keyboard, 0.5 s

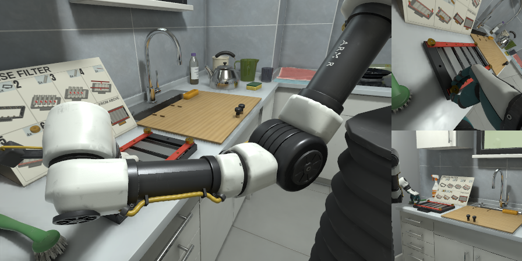R -173 314 343, 0 100 0, -12 0 99, 16, tips 15 30 124, 24 61 125, 6 62 125, -10 42 56, -22 42 51. Base. Camera 359, -1 43 91, 100 2 0

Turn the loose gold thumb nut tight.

> d1 f1 q19 z8 thumb -2 -22 6 index 3 15 3 middle 1 13 4 ring 1 0 -1
